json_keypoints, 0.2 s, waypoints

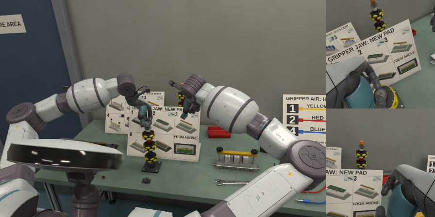R 774 -187 305, 15 34 -93, 92 -40 1, 16, tips 24 33 133, 26 83 135, 9 54 93. L 733 13 251, -29 -18 -94, -96 2 29, 9, tips 24 -36 134, 27 -73 134, 9 -56 79. Base. Camera -213 -333 798, 88 24 -41, 23 -97 -6
{"right": {"points": [755.6, -226.9, 416.5, 757.9, -179.5, 304.9, 790.5, -193.7, 305.2], "thumb": [24.1, 32.7, 133.2], "index": [25.8, 83.3, 135.0], "middle": [8.9, 54.2, 92.9]}, "left": {"points": [767.9, 34.2, 363.7, 719.7, 13.5, 254.9, 747.0, 12.9, 246.6], "thumb": [24.3, -35.6, 133.9], "index": [27.4, -73.1, 133.7], "middle": [8.8, -55.9, 78.6]}, "base": [0.0, 0.0, 0.000]}

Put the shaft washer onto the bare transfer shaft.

{"right": {"points": [757.5, -226.9, 416.6, 758.7, -179.9, 304.9, 790.6, -193.4, 304.9], "thumb": [24.0, 32.7, 133.2], "index": [25.8, 83.3, 134.9], "middle": [8.9, 54.3, 92.5]}, "left": {"points": [767.5, 33.8, 361.0, 714.5, 13.4, 253.6, 750.3, 12.4, 242.7], "thumb": [24.3, -30.6, 133.9], "index": [25.4, -85.1, 135.6], "middle": [8.8, -54.9, 82.6]}, "base": [-0.2, 0.7, -0.001]}
